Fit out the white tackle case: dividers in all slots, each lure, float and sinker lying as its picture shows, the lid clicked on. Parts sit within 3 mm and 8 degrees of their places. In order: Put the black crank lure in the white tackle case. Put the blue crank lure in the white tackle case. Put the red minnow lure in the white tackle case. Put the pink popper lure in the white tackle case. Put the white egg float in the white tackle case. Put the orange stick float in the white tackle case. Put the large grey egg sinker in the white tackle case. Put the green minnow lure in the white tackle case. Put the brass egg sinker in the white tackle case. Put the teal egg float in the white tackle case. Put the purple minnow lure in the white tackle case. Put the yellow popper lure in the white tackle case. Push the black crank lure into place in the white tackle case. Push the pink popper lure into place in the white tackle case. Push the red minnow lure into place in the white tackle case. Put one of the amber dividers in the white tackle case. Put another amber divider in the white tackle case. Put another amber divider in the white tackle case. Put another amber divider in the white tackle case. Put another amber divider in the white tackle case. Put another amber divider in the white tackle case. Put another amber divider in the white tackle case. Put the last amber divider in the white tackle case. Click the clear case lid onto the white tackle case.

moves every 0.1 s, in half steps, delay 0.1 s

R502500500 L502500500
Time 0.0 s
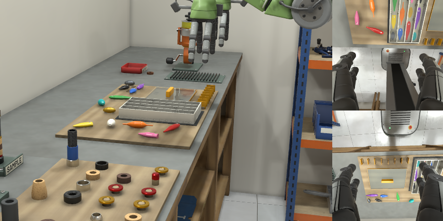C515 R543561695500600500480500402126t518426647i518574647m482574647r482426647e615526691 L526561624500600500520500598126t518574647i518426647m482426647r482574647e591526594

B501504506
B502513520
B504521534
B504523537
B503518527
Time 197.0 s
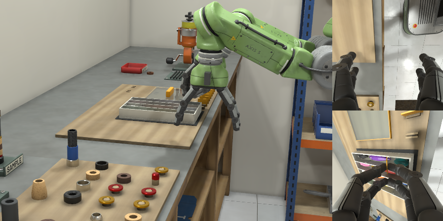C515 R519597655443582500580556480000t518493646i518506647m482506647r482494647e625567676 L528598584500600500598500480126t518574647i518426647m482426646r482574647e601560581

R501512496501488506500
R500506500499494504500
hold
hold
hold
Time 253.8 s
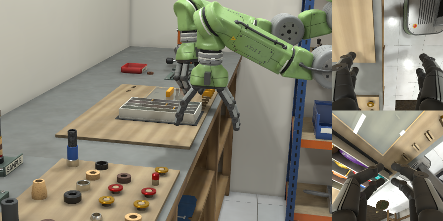C515 R527598678511599488573500568014t519485647i518515647m482515646r482485647e596548679 L528598584500600500598500480126t518574647i518426647m482426646r482574647e601560581

R555500598502430500500
R553500595502432498500
R547500586502438498500e521484515
R538498570500448498500e518498512
R530498551500462500500
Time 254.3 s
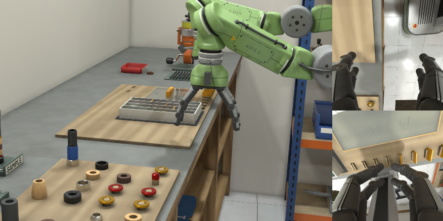C515 R539598699515599495529500596014t519485647i518515647m482515646r482485647e604544684 L528598584500600500598500480126t518574647i518426647m482426646r482574647e601560581

R519500535502474500500
R510500519
R505500505500496498500
hold
hold
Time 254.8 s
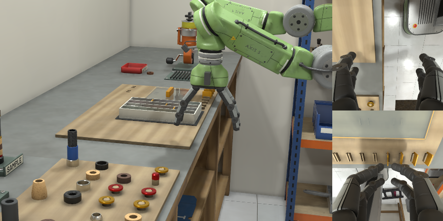C515 R541598704516599497517500598014t519485647i518515647m482515646r482485647e605543685 L528598584500600500598500480126t518574647i518426647m482426646r482574647e601560581

hold
hold
R502512498500504500500
R502524498500506500500
R500528500
R500524500502502502500
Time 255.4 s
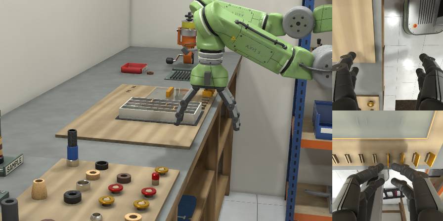C515 R541602704516599497520500598014t519485647i518515647m482515646r482485647e605546685 L528598584500600500598500480126t518574647i518426647m482426646r482574647e601560581

R502520500
R504516499
R502508498
hold
hold
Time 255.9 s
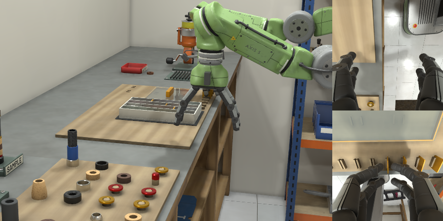C515 R541606704515599497520500598014t519485647i518515647m482515646r482485647e606548685 L528598584500600500598500480126t518574647i518426647m482426646r482574647e601560581

Rt500503500i500497500m500498500r500503500
Rt500505500i500495500m500495500r500505500
Rt500505500i500495500r500505500
Rt500505500i500495500m500495500r500505500
Rt500505500i500495500m500495500r500505500
Rt500505500i500495500m500495500r500505500
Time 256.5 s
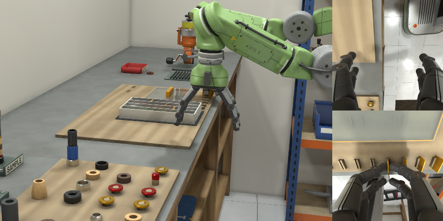C515 R541606704515599497520500598001t519492647i518509647m482509647r482491647e606548685 L528598584500600500598500480126t518574647i518426647m482426646r482574647e601560581

R502498500t500501499i500498499m500499499r500502499
R502486500t500504497i500493496m500495497r500506496
R502474498t500506497i500491495m500493496r500508496
R500458498498502500500
R493450492496506499500i500493497
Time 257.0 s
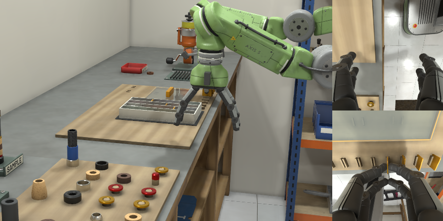C515 R541600704515599497521500598000t519494646i518508646m482507646r482494646e605545685 L528598584500600500598500480126t518574647i518426647m482426646r482574647e601560581

R472464469491526504500
R449484444482550508500i500492497
R434496428477564511500
R425498421476570515500
R424500416477574522500
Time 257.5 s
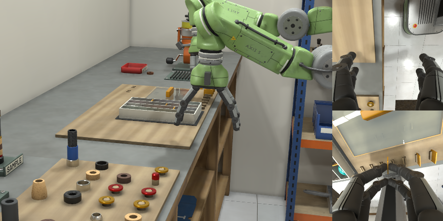C515 R529596691504598480556515582000t519494646i518508646m482507646r482495646e599551685 L528598584500600500598500480126t518574647i518426647m482426646r482574647e601560581

R426500415480576524500
R429500413484576527500
R427500411485574530500
R427500411489572530500
R428500415493570531500
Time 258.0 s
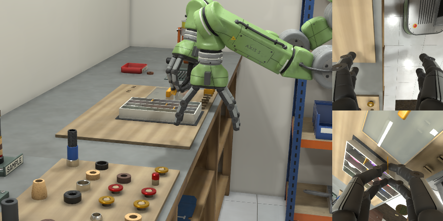C515 R507596667466591475588540525000t519494646i518508646m482507646r482495646e602565678 L528598584500600500598500480126t518574647i518426647m482426646r482574647e601560581

R436500425496562528500
R449500440499550522500
R468506460501534516500
R485512476500520510500
R494508491501508506500
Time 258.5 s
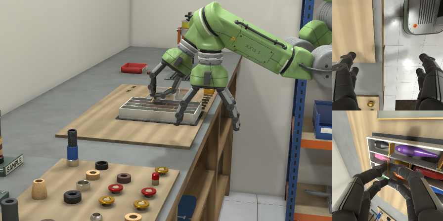C515 R493597651442581495581557485000t519494646i518508646m482507646r482495646e602568671 L528598584500600500598500480126t518574647i518426647m482426646r482574647e601560581

hold
hold
hold
R502504500500498500500t500506497i500490496m500491497r500509496
R502508500500496498500t500510495i500485493m500486494r500514493
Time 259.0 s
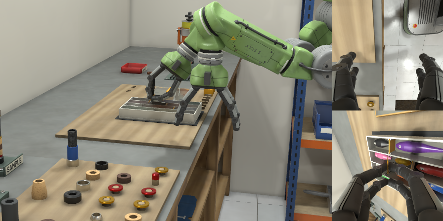C515 R492598651441580496580558484000t519494646i518508646m482507646r482495646e602568671 L528598584500600500598500480126t518574647i518426647m482426646r482574647e601560581

R504508501t500511495i500484493m500485493
R504506501r500515493
R504504499
R502500498501500496500i500484492
R498498500497500485500
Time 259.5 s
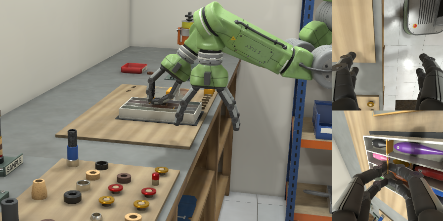C515 R493600650442582496581557485000t519494646i518507646m482506646r482495646e602568671 L528598584500600500598500480126t518574647i518426647m482426646r482574647e601560581

R493494503494500472500
R491494504491500463500
R489494504491500463500
R489496504491500463500
R489498504491500463500
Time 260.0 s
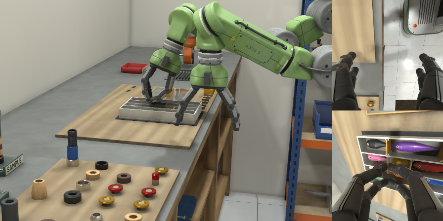C515 R491599651470595490594528482000t519494646i518507646m482506646r482495646e584557670 L528598584500600500598500480126t518574647i518426647m482426646r482574647e601560581

R489498502491500463500
R491500504493500466500
R493500503493500474500
R496500501496500483500
R500498502498500491500
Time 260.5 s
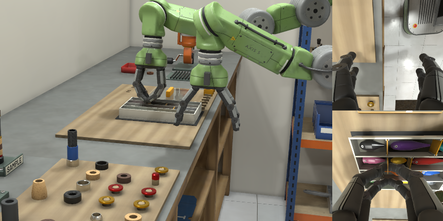C515 R488600651498599484598499482000t519494646i518507646m482506646r482495646e567544670 L528598584500600500598500480126t518574647i518426647m482426646r482574647e601560581

hold
hold
hold
R502504500t500510495i500486493m500487493r500513493
R502510500t500508496i500489495m500490495r500510495
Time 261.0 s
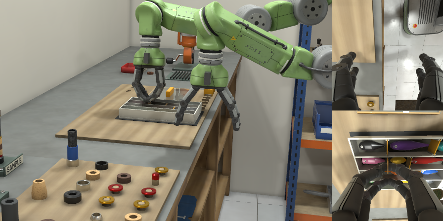C515 R489600651498599484598499482000t519494646i518507646m482506646r482495646e566543670 L528598584500600500598500480126t518574647i518426647m482426646r482574647e601560581

R502512500t500506497i500491496m500492496r500508496
R502510500t500505498i500492497m500493497r500507497
Ri500493497m500494498r500506498
Rt500504498m500495498
Ri500494497r500505498
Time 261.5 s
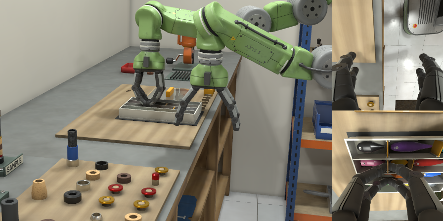C515 R489603651498599484598499482000t519494647i518508647m482507646r482494646e567544670 L528598584500600500598500480126t518574647i518426647m482426646r482574647e601560581

Rm500495498
Rt500503498i500496498m500496498r500504498
Rt500501500i500498500m500499500r500501500
Rt500499500i500500501m500501500r500499500
Rt500499500i500501500m500501500r500499500
Rt500498500i500502500m500502500r500498500
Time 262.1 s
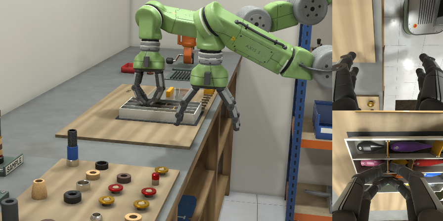C515 R489603651498599484598499482001t519492647i518509647m482508646r482493647e567544670 L528598584500600500598500480126t518574647i518426647m482426646r482574647e601560581

Rt500498500i500503499m500502500r500497500
Rt500494500i500505500m500506500r500494500
Rr500494500
Rt500496500i500503500
hold
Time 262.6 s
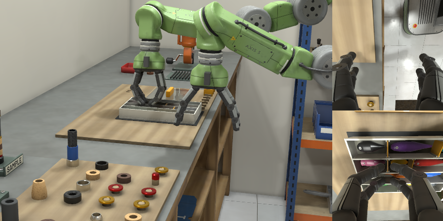C515 R489603651498599484598499482012t519486647i518514647m482514646r482487647e567544670 L528598584500600500598500480126t518574647i518426647m482426646r482574647e601560581

hold
R502490500r500499500
R502480500
R502476500
R504478501
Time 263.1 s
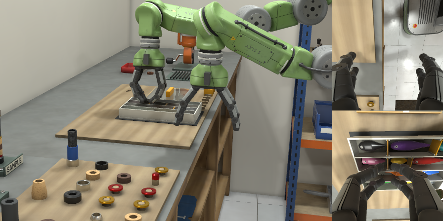C515 R488599651498599484598499481013t519485647i518514647m482514646r482485647e566543670 L528598584500600500598500480126t518574647i518426647m482426646r482574647e601560581

R504486501
hold
R502498500
hold
R503498503500498500500 L502498498
R514498513500490500500 L498498481
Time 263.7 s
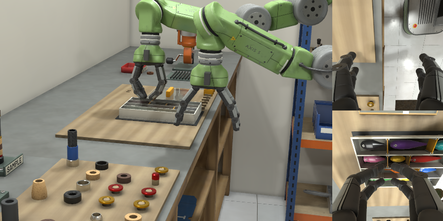C515 R489598651498599484598499482013t519485647i518514647m482514646r482485647e566542670 L528598584500600500598500480126t518574647i518426647m482426646r482574647e601560581

R527498526500480500500 L495498464
R542498544500468502500 L493498458
R554500561500456500500 L492498459
R570500576500444500500 L497498475
R580498587500436500500e552498534 Le507480497
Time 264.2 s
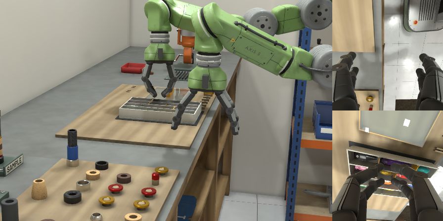C515 R501598665503599484599500516013t519485647i518514647m482514646r482485647e576546677 L526598575500600501598500480126t518574647i518426647m482426646r482574647e599559578

R585500592500432500500 L502498500
R587500592500432498500 Le506484499
R587500592500430498500 Le506484501
R585500592500430498500
R585500592502430498500
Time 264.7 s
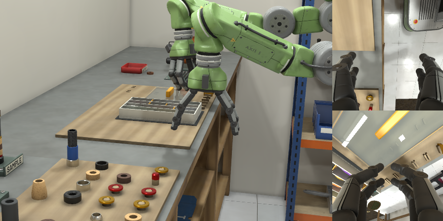C515 R525598693512599489565501576013t519485647i518514647m482514646r482485647e592544684 L526598575500600500598500480126t518574647i518426647m482426646r482574647e600557578

R583500589502432498500
R575500581500440498500e545492512
R565500569500448498500e535504510
R548500551500462498500e525504505
R532500533500474498500e516502503
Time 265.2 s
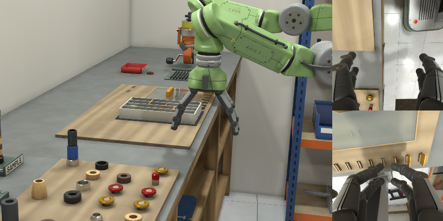C515 R541598711515599495525501597013t519485647i518514647m482514646r482485647e604542687 L526598575500600500598500480126t518574647i518426647m482426646r482574647e600557578

R517500518502486498500e506502501
Re502502500
hold
R502498498
R502500498
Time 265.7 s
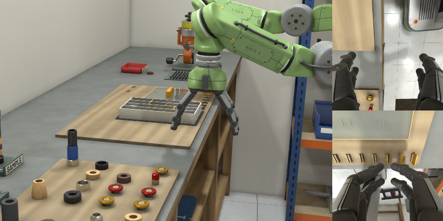C515 R543598713516599497519500598013t519485647i518514647m482514646r482485647e605543687 L526598575500600500598500480126t518574647i518426647m482426646r482574647e600557578

R502514498
R503526497500502500500
R503528497
R500522498
R500518500
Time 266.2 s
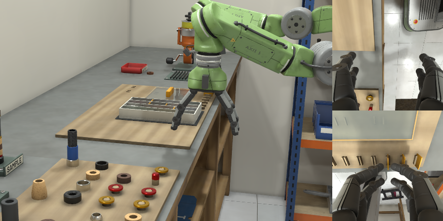C515 R543604712516599497520500598013t519485647i518514647m482514646r482485647e605546687 L526598575500600500598500480126t518574647i518426647m482426646r482574647e600557579

R502516500
R502510500
hold
hold
hold
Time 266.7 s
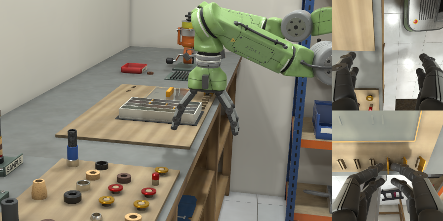C515 R543606713516599497520500598013t519485647i518514647m482514646r482485647e605547687 L526598575500600500598500480126t518574647i518426647m482426646r482574647e600557579

R502498498t500505500i500495500m500495500r500505500
hold
Rt500505500i500495500m500495500r500505500
Rt500505500i500495500m500495500r500505500
Rt500505500i500495500m500495500r500505500
Rt500502500i500497500m500497500r500503500
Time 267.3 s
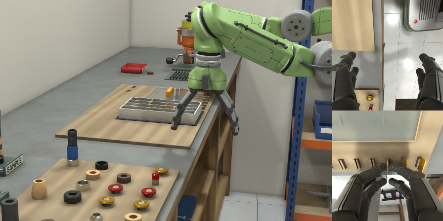C515 R543606712516599497520500598000t519492647i518509647m482508647r482492647e605547687 L526598575500600500598500480126t518574647i518426647m482426646r482574647e600557578

R502492500t500503498i500494497m500496498r500505498
R502480500t500505497i500491495m500493496r500508496
R500464498500502500500r500507496
R499450494498504500500t500507497i500491496m500492496r500508496
R492456472493514503500m500492497
